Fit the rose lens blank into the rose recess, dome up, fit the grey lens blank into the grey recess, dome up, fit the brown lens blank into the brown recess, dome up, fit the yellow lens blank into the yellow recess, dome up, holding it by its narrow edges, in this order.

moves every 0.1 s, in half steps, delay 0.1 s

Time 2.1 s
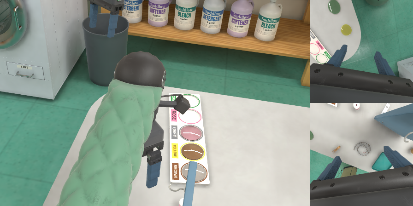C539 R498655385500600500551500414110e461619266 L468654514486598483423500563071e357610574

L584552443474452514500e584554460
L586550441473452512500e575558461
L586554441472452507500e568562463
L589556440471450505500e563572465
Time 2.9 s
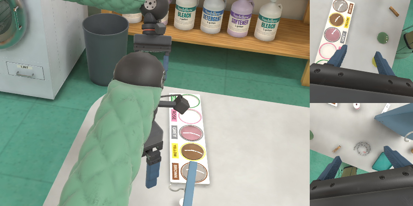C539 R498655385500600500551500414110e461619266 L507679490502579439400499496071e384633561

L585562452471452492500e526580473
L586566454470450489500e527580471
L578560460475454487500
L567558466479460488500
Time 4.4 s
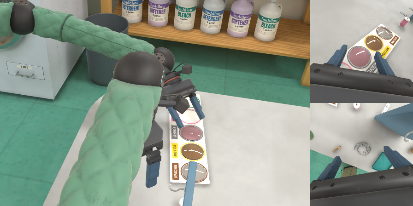C539 R498655385500600500551500414110e461618266 L538704474547554430417500444071e392661552

L494492500
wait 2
L497496501
hold
L502510494
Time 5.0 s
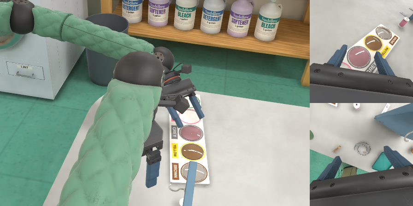C539 R498654385500600500551500414110e461618266 L538703474547554430417500444071e392661552

L505530485
L505534485
L502524494e514520479
L497514501
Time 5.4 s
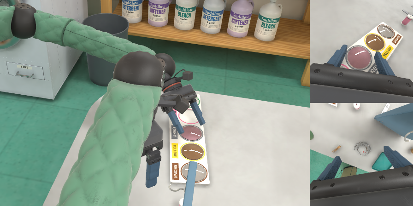C539 R498655385500600500551500414110e461618266 L539708471546554430417500445071e394664549

L496508501
hold
L497498501
L497498501500500500489
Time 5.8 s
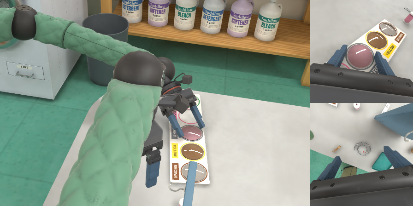C539 R498654385500600500551500414110e461618266 L539711471547554430417500444071e394665549

L498500499
hold
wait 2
L497500501500500500494
hold
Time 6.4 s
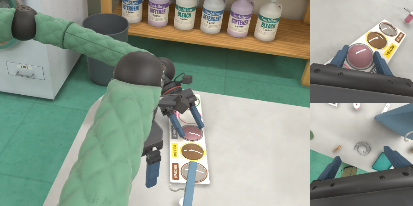C539 R498654385500600500551500414110e461618266 L539711471547554430417500444064e394665549

hold
L497490501
L497480503
L498468516
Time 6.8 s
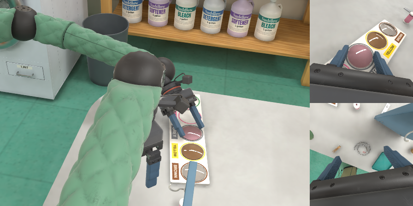C539 R498655385500600500551500414110e461619266 L539711471547554430417500445064e394665549

L498464535
L498474561
L496488577e497506503
L498498571e498510499
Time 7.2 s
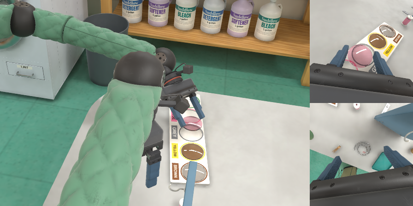C539 R498654385500600500551500414110e461618266 L540705479547554430417500444064e392663552

L500496553
L499498534
L497496516
hold
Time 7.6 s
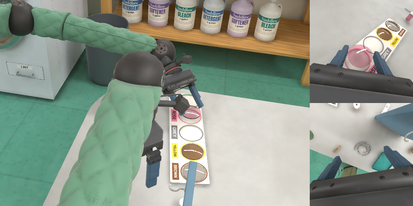C539 R498655385500600500551500414110e461619265 L540705491547554430417500445064e390663554

L497496501
hold
hold
L496506499
L496516499
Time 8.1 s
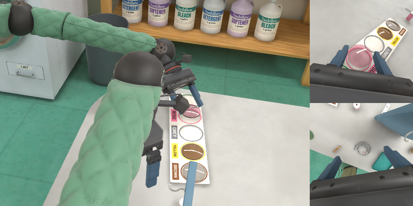C539 R498654385500600500551500414110e461619266 L540705491547554430417500444064e389663554

L497520501
L497516501
L497508501
L497504501500500500510
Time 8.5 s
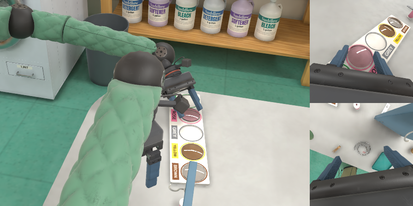C539 R498655385500600500551500414110e461619266 L540710491547554430417500445064e389666553

L497500501500500500507
hold
hold
hold
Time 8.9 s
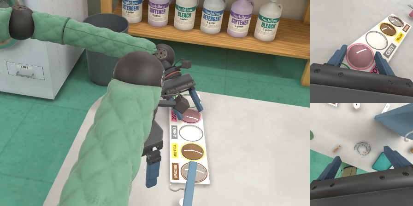C539 R498654385500600500551500414110e461619266 L540711491546554430417500445071e389667553

hold
L496488499
L497478497
L496470486
L496468469
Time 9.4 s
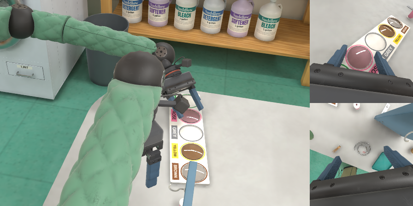C539 R498655385500600500551500414110e461619266 L540708491547554430417500444071e389666553

L495476443e522490480
L494490421e526492475
L494496409
L495496407
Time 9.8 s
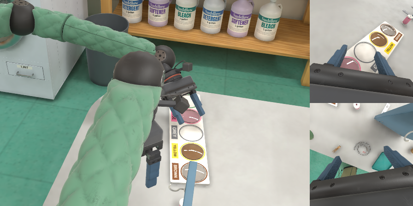C539 R498655385500600500551500414110e461619265 L539705477547554430417500445071e392662552

L494496404
L492496404e534492463
L492496404
L494494409
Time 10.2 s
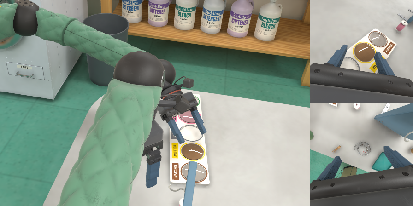C539 R498655385500600500551500414110e461619266 L539705456547554430417500445071e397659547

L495496413
L495498424
L494496439
L495494454
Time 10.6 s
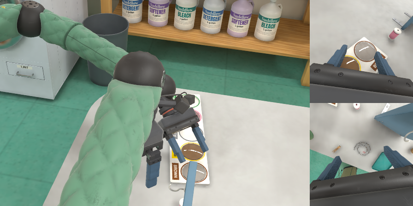C539 R498655385500600500551500414110e461619266 L538705438546554430417500445071e403656541

L495494473
L496496488
hold
hold
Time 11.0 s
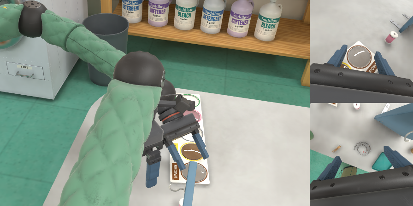C539 R498654385500600500551500414110e461619266 L538705433546554430417500445071e405655538

L497496501
hold
L498498499
L500506494
L504516489e516520474
L503520491
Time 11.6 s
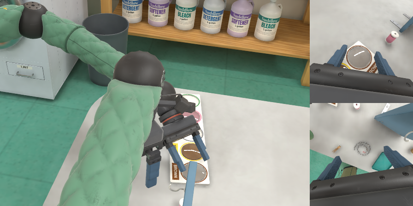C539 R498654385500600500551500414110e461619266 L538707432546554430417500445071e406656537

L499518496
L496514499
L496508501
hold
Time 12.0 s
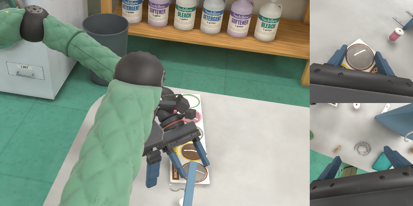C539 R498655385500600500551500414110e461618266 L539711431546554430417500445071e407658535

hold
L498500499500500500489
hold
hold
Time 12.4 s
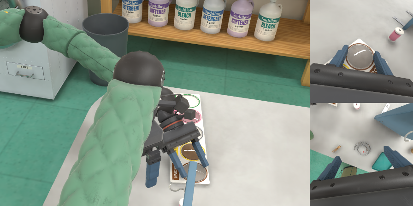C539 R498654385500600500551500414110e461618266 L539711431547554430417500445064e406658535

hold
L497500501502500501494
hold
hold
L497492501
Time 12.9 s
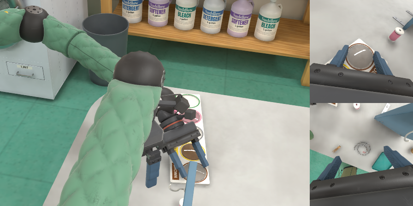C539 R498655385500600500551500414110e461618266 L539711431546554430417500445064e407658535

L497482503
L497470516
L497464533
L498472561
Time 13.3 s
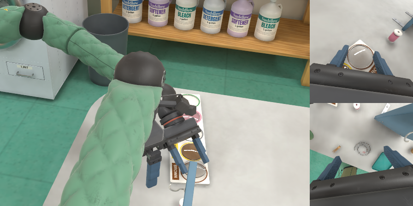C539 R498655385500600500551500414110e461618266 L539708434547555430417500445065e406656536

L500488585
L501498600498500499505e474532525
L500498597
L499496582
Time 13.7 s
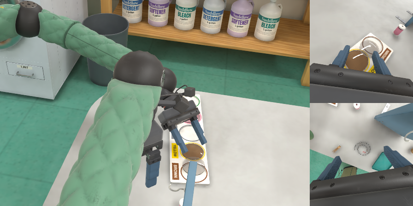C539 R498654385500600500551500414110e461618266 L539706452547554430417500445060e400658543

L497496539
hold
L496496499500500500511
L496492501
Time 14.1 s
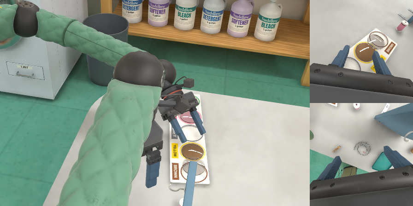C539 R498654385500600500551500414110e461618265 L539706459546554430417500445069e397660547

L497486497
L496482482
L494484462
L492490444
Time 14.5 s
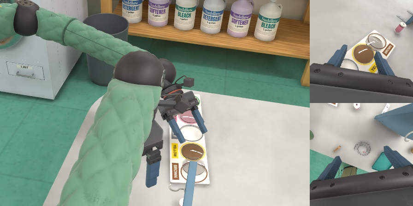C539 R498654385500600500551500414110e461618266 L539703457546554430417500445071e397659547

L490494431
L492496433
L495496449e526496469
L493496466
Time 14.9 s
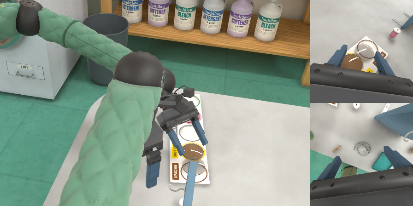C539 R498655385500600500551500414110e461618266 L538703443546554430417500445071e401656543

L496494482
L496496494
hold
hold
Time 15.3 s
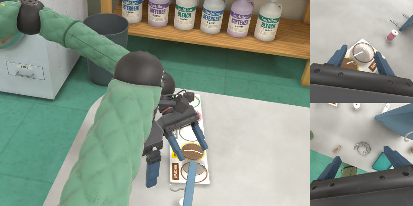C539 R498654385500600500551500414110e461618266 L538703439546554430417500445071e403654541

L498498499
L500504494504500499500
L502510488507500498500
L503516486509500499500
L502520488506500500500
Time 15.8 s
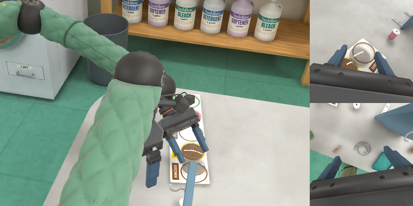C539 R498654385500600500551500414110e461618266 L538704438547555431417502445071e404653540

L501520492504498499500
L499518497
L498510499500500500500
L496504501
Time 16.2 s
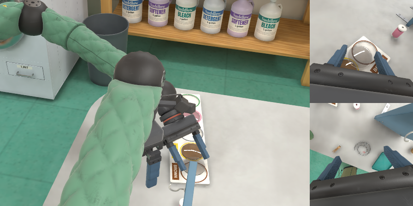C539 R498655385500600500551500414110e461618266 L539710436547558433417504444071e406653537

L496500501
hold
L498496499500500500489
hold
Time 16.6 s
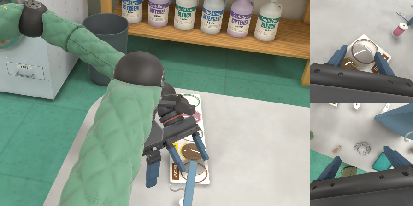C539 R498654385500600500551500414110e461618266 L539711436547558433417503445071e406654537

hold
hold
L497496501
hold
L497496501500500500494
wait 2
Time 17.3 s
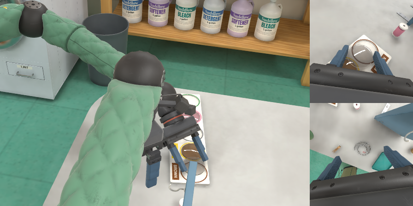C539 R498654385500600500551500414110e461618266 L539711436546558433417503445064e406655537

L497490501
L497480503
L497472516
L498472531498500499500
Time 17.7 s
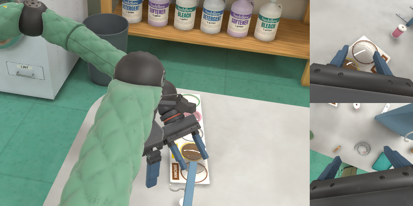C539 R498655385500600500551500414110e461618266 L539708437547558433417503445064e406654537

L497480556496500499500
L497492573496500501500e481532519
L500496583496500501500e479534518
L501496587496500499500e479534518
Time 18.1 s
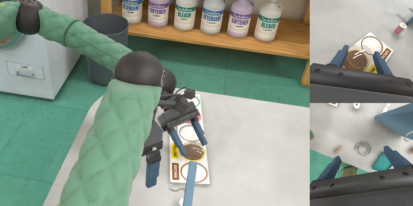C539 R498655385500600500551500414110e461618266 L539706450547556432417502444064e401655543

L498496578496500499500e483536513
L498496571
L498494559497500501500
L499496544
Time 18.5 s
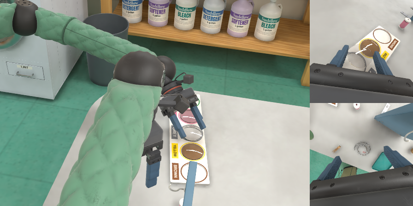C539 R498654385500600500551500414110e461618266 L539706466547555431417501444064e396660548

L500498525498500499500
L498498512
L497496503
hold
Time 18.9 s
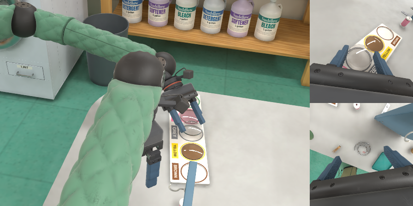C539 R498655385500600500551500414110e461619266 L540706471547554430417500445064e394662550

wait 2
L497504501
L497514501
L498516499
L498514499
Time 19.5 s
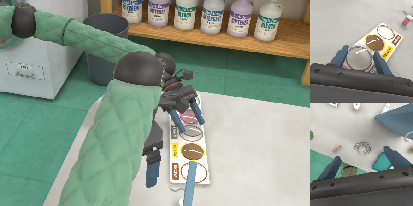C539 R498654385500600500551500414110e461619266 L539708471547554430417500445064e394664550

L496510501
L496506501500500500510
L497500501500500500507
hold
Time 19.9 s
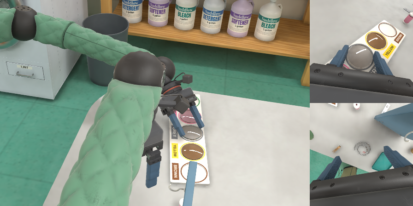C539 R498655385500600500551500414110e461619266 L539711471547554430417500445068e394665549

hold
hold
hold
L498488499
L497478497
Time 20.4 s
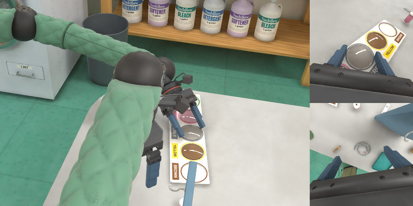C539 R498655385500600500551500414110e461619266 L540711471546554430417500445071e394666549

L495470485e515486488
L494468468
L492476444
L490490431
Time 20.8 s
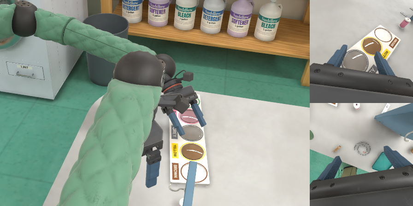C539 R498654385500600500551500414110e461618266 L539705466547554430417500445071e395661549

L491496435
L494496456
L494496475
L495496485
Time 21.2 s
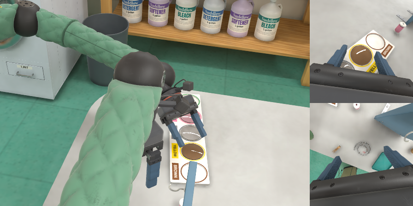C539 R498655385500600500551500414110e461618266 L538705454547554430417500445071e398659546

hold
hold
hold
L503506492
L505518487
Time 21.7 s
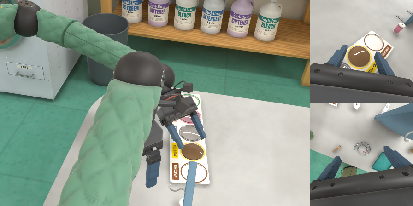C539 R498654385500600500551500414110e461618266 L538705453546554430417500445071e398659546

L501522490e514520477
L499518497
L497512501
L497508501
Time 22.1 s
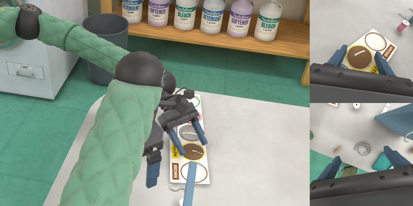C539 R498655385500600500551500414110e461618266 L539710451546554430417500445071e400661544

L497502501
hold
L497498501500500500489
hold
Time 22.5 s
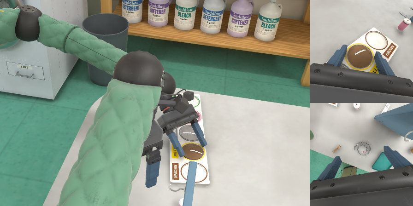C539 R498654385500600500551500414110e461618266 L539711451547554430417500445071e400662543

L497500501
hold
hold
L498500499502500501494
hold
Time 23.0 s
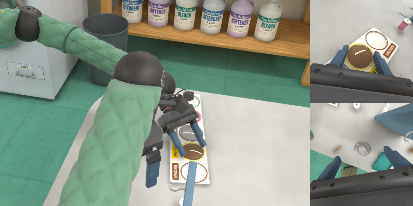C539 R498654385500600500551500414110e461618266 L539711451547554430417500445064e399663543

hold
L497492501
L496484499
L495470490
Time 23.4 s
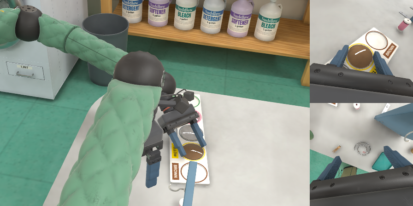C539 R498655385500600500551500414110e461618266 L539711451546554430417500445064e400662543

L492464476
L486472455
L483488441
L483498445
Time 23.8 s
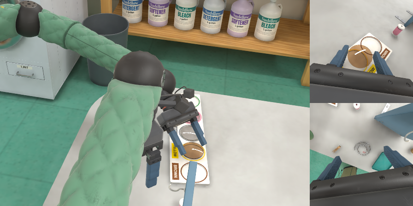C539 R498654385500600500551500414110e461618266 L538705446547554430417500445064e401657543

L487496459
L491496478e512500483
L493496489
hold
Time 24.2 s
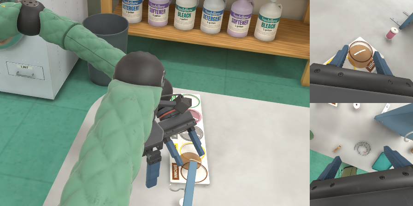C539 R498655385500600500551500414110e461618266 L536706437547554430417500445064e403654541

hold
hold
L508500484
L514504471
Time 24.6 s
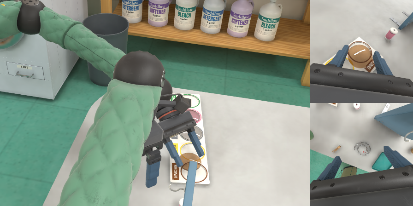C539 R498654385500600500551500414110e461618266 L536706436546554430417500445064e403654540

L513510470
L507512486
L502510494
L498508499
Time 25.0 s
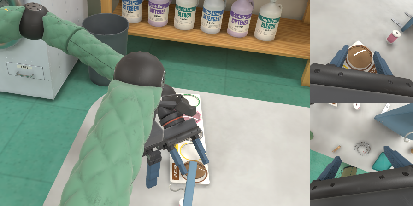C539 R498655385500600500551500414110e461618266 L539708431546554430417500445064e407656536

L497506501
L497506501500500500510
L498502499500500500507
hold
